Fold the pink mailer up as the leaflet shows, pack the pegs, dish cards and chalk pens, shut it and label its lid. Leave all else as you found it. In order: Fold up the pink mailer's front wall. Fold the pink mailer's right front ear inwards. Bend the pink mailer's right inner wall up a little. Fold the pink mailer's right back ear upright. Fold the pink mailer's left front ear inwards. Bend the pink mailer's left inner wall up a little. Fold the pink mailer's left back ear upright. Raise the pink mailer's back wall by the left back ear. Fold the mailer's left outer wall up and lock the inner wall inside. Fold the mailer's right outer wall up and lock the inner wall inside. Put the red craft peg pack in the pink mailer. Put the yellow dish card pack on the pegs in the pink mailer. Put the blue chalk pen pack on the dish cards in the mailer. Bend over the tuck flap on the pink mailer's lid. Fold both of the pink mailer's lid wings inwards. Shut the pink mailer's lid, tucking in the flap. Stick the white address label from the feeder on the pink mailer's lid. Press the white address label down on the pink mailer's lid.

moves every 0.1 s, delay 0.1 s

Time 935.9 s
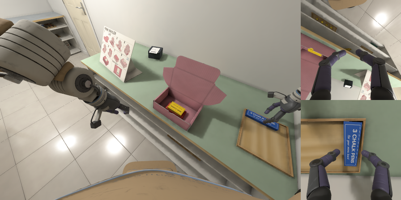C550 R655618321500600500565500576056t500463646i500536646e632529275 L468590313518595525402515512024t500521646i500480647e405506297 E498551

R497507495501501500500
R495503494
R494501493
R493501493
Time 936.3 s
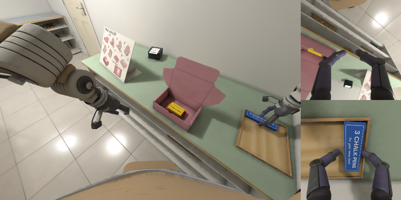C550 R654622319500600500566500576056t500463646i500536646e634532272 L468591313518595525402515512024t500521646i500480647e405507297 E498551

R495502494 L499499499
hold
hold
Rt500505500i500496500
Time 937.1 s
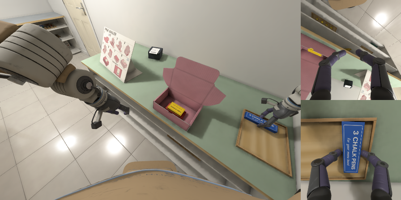C550 R653623318500600500566500576048t500468646i500533646e635533271 L468591313518595525402515512024t500521646i500480647e405507297 E498551

Rt500505500i500495500
Rt500503499
Rt500509498i500487497
Rt500515495i500478493
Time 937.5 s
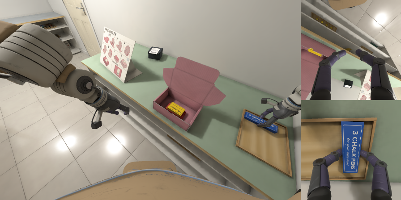C550 R653623318500600500566500576043t500471646i500530647e635533271 L468591313518595525402515512024t500521646i500480647e405507297 E498551

Rt500516495i500475492
Rt500517495i500475492
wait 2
R498488498
R499478498
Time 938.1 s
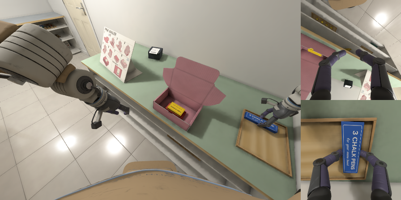C550 R653622318500600500566500576040t500473646i500529646e635532270 L468591313518595525402515512024t500521646i500480647e405507297 E498551

R499474499
R498475499
R498475499
R496475501499499500500
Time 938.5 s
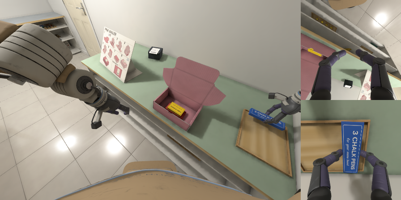C550 R653612318500600501565499576040t500473646i500529646e635528269 L468591313518595525402515512024t500521646i500480647e405507297 E498551

R483478511499496499500
R468483521499493497500e487488520
R460484523499492496500e483483524
R458484521498492497500e481482523
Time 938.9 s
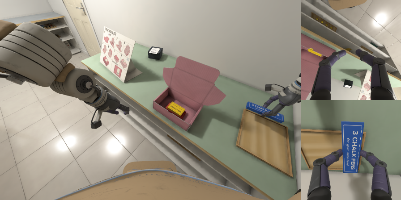C550 R642603326504600499558498581040t500473646i500529646e631522275 L468590313518595525402515512024t500521646i500480647e405506297 E498551

R456484518498491497500e479482524
R458486514498491497500e479485522
R473491507
R490496501
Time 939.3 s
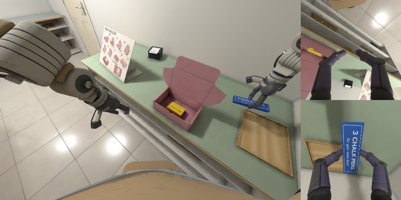C550 R627598332508600498549498587040t500473646i500529646e625516282 L468590313518595525402515512024t500521646i500480647e405506297 E498551

hold
hold
hold
B501503495
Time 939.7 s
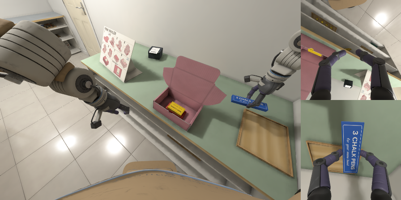C550 R626598332508600497549498587040t500473646i500529646e624516282 L468590313518595525402515512024t500521646i500480647e405506297 E498551

R499498499500499500500 B503510484
B506517472
L497499499500500500500 B509523461
B511528450
